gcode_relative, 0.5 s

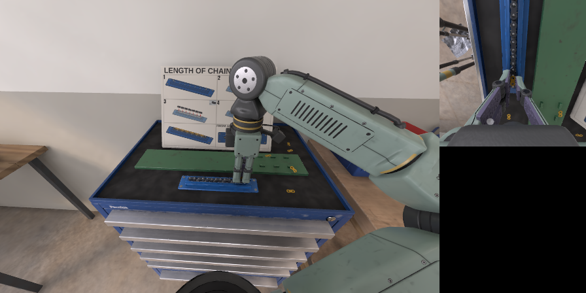R 519 -67 47, -6 1 -100, 100 -7 -6, 9. Base. Head -1 37. Camera 243 -2 354, 80 -2 -60, -2 -100 0

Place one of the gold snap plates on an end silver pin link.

G91 G1 X-0.3 Y0.7 Z-4.7 A-0.5 B-0.5 C0.0 S0.0
